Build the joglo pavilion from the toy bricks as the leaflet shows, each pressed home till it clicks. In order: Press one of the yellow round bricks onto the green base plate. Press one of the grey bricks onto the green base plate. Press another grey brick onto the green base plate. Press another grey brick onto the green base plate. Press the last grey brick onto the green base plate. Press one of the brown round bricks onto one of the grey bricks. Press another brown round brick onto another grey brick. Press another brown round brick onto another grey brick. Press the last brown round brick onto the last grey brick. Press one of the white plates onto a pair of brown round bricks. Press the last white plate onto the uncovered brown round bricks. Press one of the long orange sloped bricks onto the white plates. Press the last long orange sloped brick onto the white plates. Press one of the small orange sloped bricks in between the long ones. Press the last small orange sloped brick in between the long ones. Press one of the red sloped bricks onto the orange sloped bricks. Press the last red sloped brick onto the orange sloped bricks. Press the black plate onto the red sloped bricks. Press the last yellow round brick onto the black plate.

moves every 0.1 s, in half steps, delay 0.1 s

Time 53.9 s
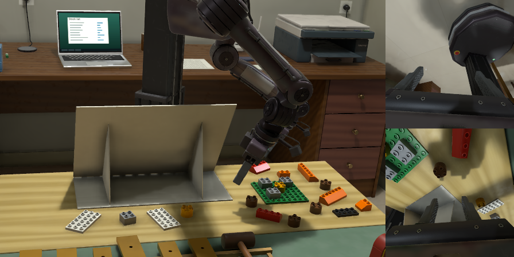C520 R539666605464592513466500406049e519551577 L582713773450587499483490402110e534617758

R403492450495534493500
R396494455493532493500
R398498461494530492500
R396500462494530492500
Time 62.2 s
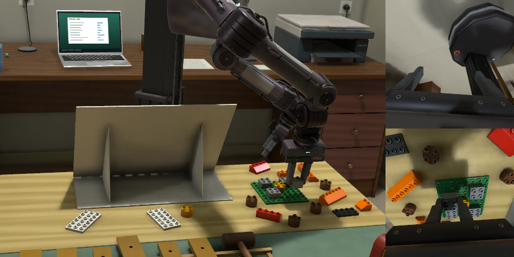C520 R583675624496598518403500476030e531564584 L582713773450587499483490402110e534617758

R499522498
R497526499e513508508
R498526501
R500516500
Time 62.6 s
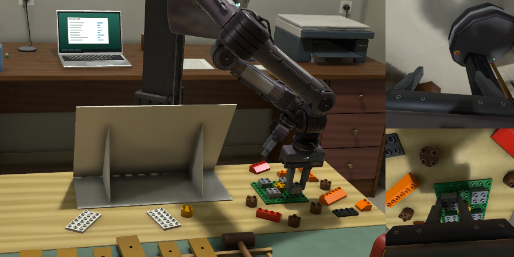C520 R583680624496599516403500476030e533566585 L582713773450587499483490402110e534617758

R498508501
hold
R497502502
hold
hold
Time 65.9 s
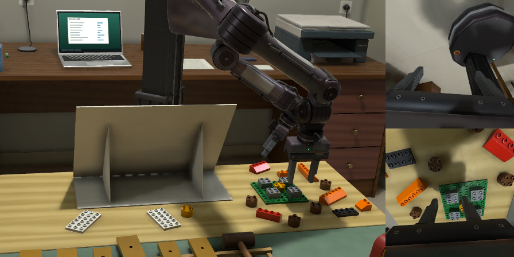C520 R586671618498599512402500483049e531562583 L582713773450587499483490402110e534617758

R536498439484524499500
R524508454487518499500
R513516474493512500500
R505512489
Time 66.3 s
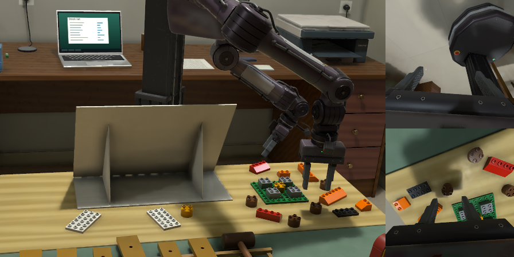C520 R594670605500600501400500500049e534562584 L582713773450587499483490402110e534617758

hold
hold
hold
R498514504499500498500e511502505
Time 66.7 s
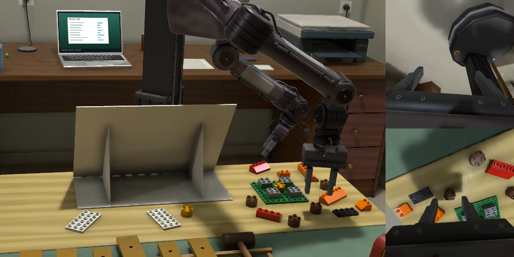C520 R595672604500600500400500503049e535562585 L582713773450587499483490402110e534617758

R498532504
R499544503
R498548501
R499538503500498500500
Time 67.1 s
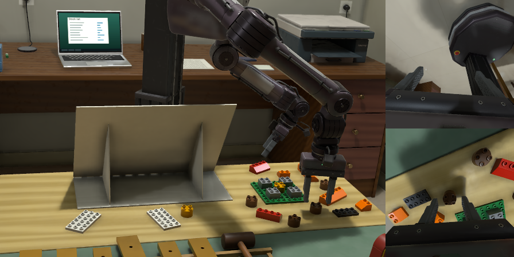C520 R594680604500600500400500503049e537565586 L582713773450587499483490402110e534617758

R498522501
R498508501
hold
hold
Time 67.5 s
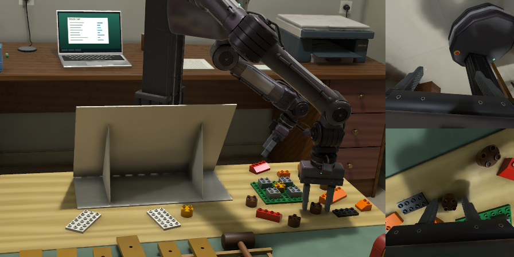C520 R595684604500600500400500502049e538568588 L582713773450587499483490402110e534617758

R498500501500500500460
R498500501500500500460
R498498501499500498460
hold
hold
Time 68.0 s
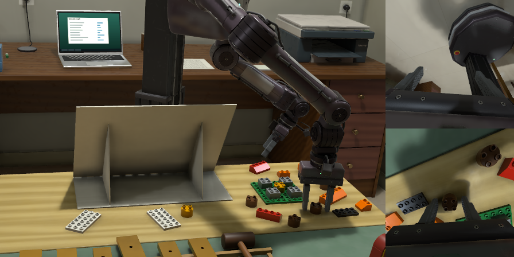C520 R595684604501600499400501502049e538568588 L582713773450587499483490402110e534617758

R498498501500500500460
R498498501500500500469
hold
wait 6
R498482501
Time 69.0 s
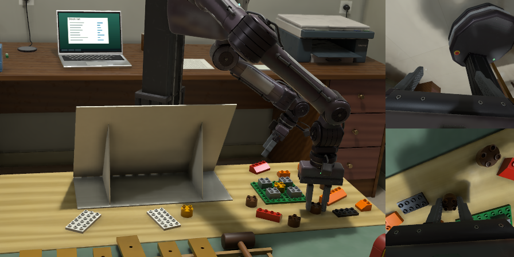C520 R595684604501600499400501502030e538568588 L582713773450587499483490402110e534617758

R498462501
R496442505500498500500
R490434514501496502500
R479446534501488502500
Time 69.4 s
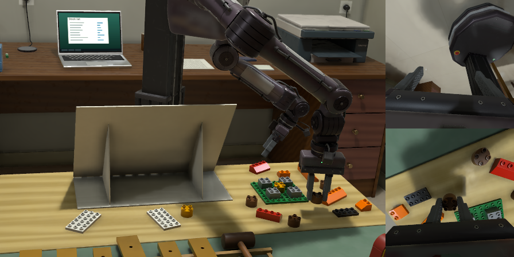C520 R594675605501600500400501501030e536564586 L582713773450587499483490402110e534617758

R467466554500478500500
R459484567500472500500
R457500571500472500500e508500504
R467516554500480500500
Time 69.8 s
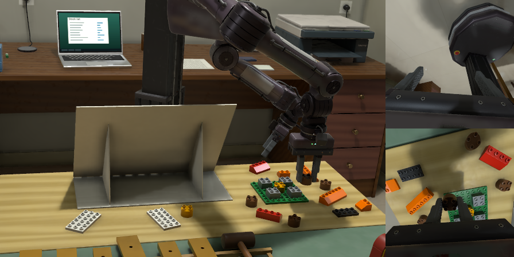C520 R587669617501600500401501484030e533561583 L582713773450587499483490402110e534617758

R481524532500488500500
R490524517501492502500
R495518506
R497510502
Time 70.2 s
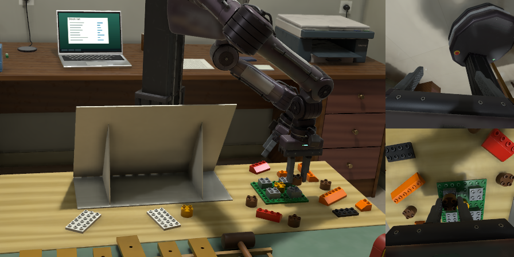C520 R583674624500600500403500475030e535563585 L582713773450587499483490402110e534617758

hold
hold
R498506501499500498500
R500514500
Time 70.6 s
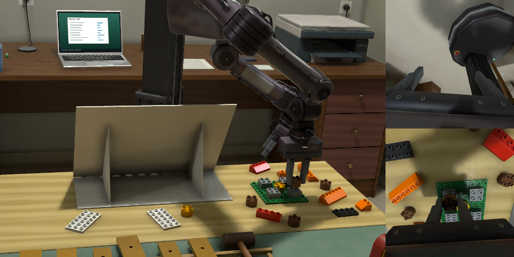C520 R583675624500600500403500475030e535564585 L582713773450587499483490402110e534617758

R500512500
R498506501
R498504501
R498502501
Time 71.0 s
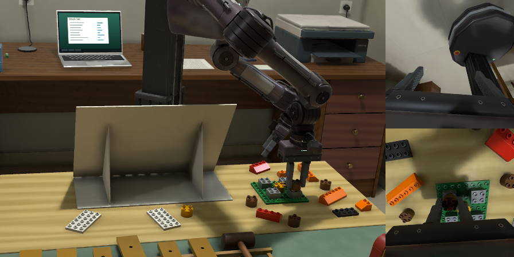C520 R583677624501600499403501475030e535565586 L582713773450587499483490402110e534617758

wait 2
R498508501
R498512501
R498516501
R498520501
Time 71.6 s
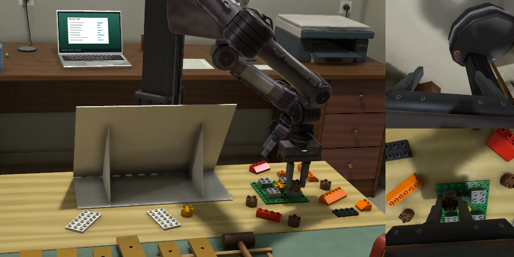C520 R583677624501600499403500475030e535565586 L582713773450587499483490402110e534617758

R498518501
hold
hold
R498508501500500500510
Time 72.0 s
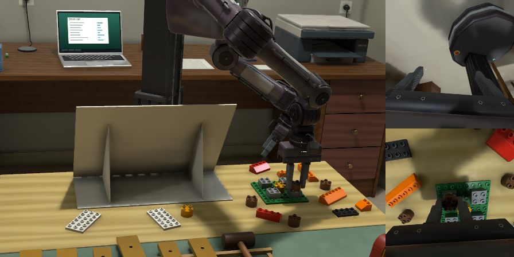C520 R583678624501600499403500475030e536566586 L582713773450587499483490402110e535617758

R498502501500500500514
R497500502
hold
hold
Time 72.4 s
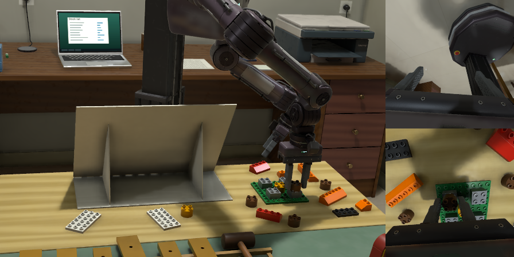C520 R583678624500600499403500475044e536566586 L582713773450587499483490402110e534617759

R498494501
R500478500
R504460502500498500506
R515452511500494500500
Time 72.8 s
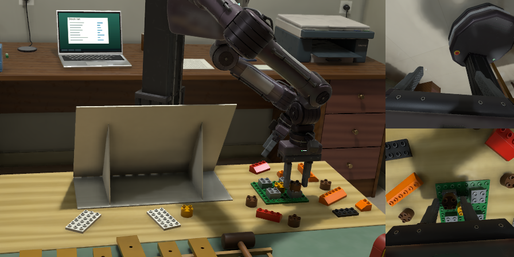C520 R583676624501600499403500475044e535565585 L582713773450587499483490402110e534617758

R531454525500488500500
R557468544500480500500
R579486558500472500500e580500549
R584502561501470502500e587504564
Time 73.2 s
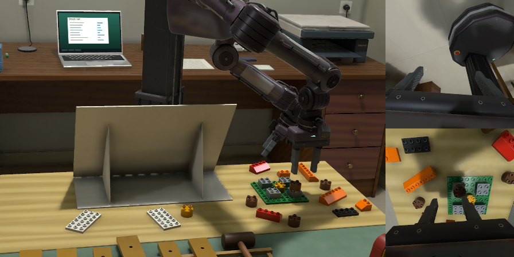C520 R591667629501600500406501466050e541562588 L582713773450587499483490402110e534617758

R577514556500472500500
R554520540500480500500
R530524523500488500500
R511516509
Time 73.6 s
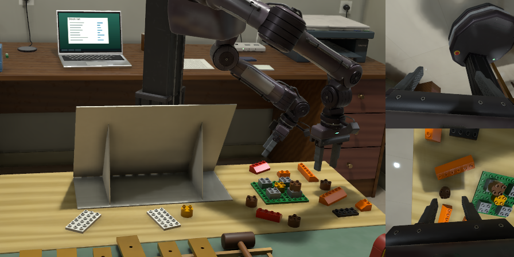C520 R607670641500600500415500447050e557564601 L582713773450587499483490402110e534617759

hold
hold
hold
R500514500
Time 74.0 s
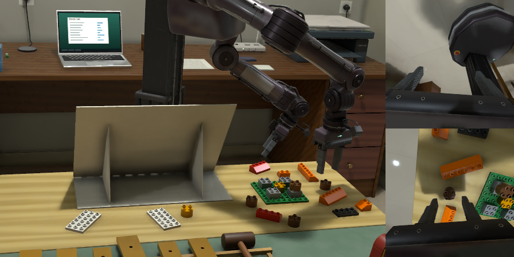C520 R609672642500600500416500446050e558565603 L582713773450587499483490402110e534617758

R500532500499498498500
R497544499
R497546499
R499536498
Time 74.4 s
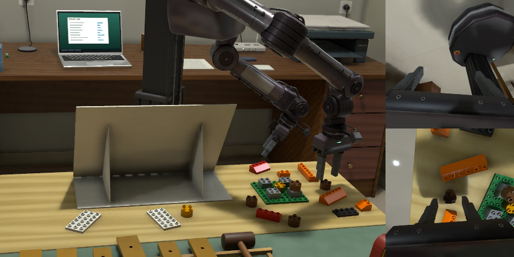C520 R609678642500600500417500445050e559568606 L582713773450587499483490402110e534617758

R498524501
hold
R497502499
R499498498500500500460
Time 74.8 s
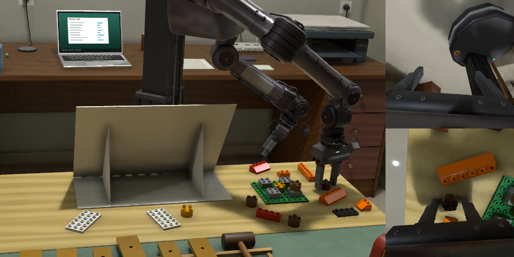C520 R609684642500600500417500445050e559572608 L582713773450587499483490402110e534617758

R497500499500500500460
R498498501500500500460
R498498501500500500460
R500498500500500500467
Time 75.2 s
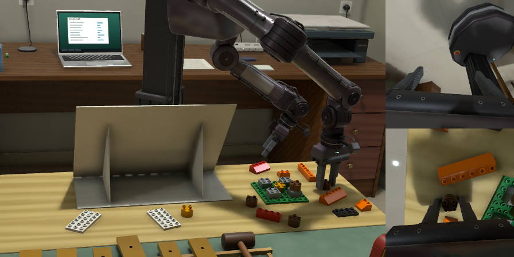C520 R609684642500600500417500445033e559572608 L582713773450587499483490402110e534617758

hold
hold
hold
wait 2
R497484499
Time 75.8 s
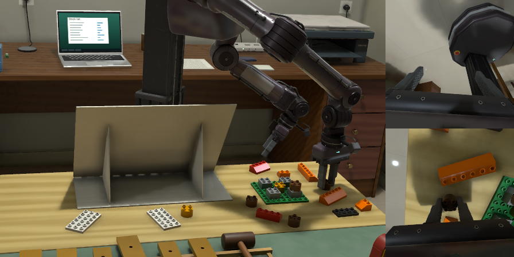C520 R610684642500600499417500445030e559572608 L582713773450587499483490402110e534617758

R496464501
R494446499
R486436497500504500500
R466440497500510500500
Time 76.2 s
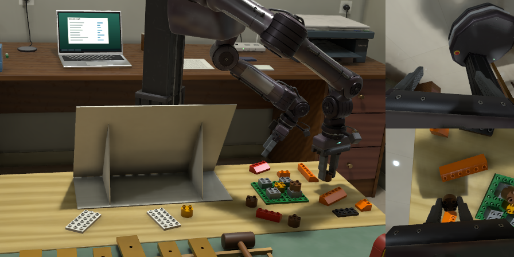C520 R609676642500600499416500445030e558568605 L582713773450587499483490402110e534617758

R444454493500518500500e469476458
R421466491501524502500e455484453
R408476490501528502500e445494453
R409488492500528500500e444500458
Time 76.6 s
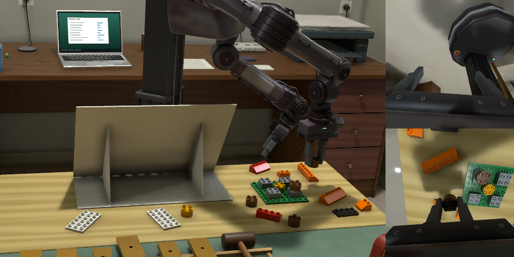C520 R595666641500600500409500459030e551563595 L582713773450587499483489402110e534617758

R422500493500524500500e454500469
R446514496501518502500e470508484
R469522497501510502500
R484522499500504500500
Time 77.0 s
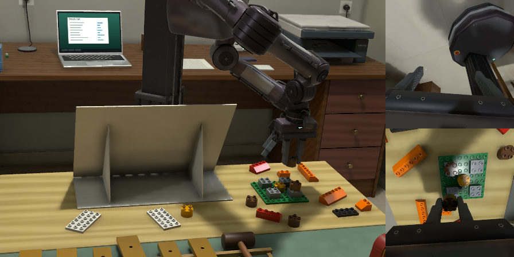C520 R581667639500600500403500474030e540563588 L582713773450587499483490402110e534617758

R493516500
R497508502
R498502501
hold
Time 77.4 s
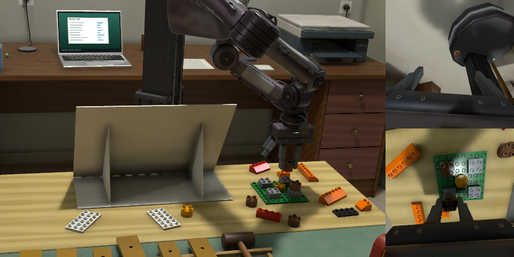C520 R579670639500600500403500475030e539565588 L582713773450587499483490402110e534617758

hold
R499510498
R499522498498500501500
R498528501
R498526501
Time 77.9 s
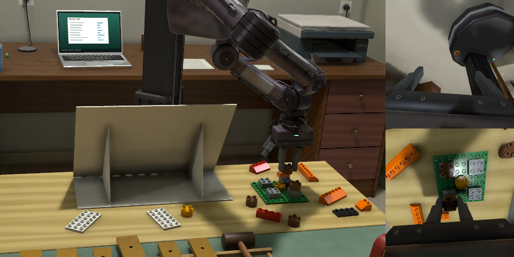C520 R579673639499600499403499475030e540566589 L582713773450587499483490402110e534617758

R498518501
R498508501
R498502501
R498502501
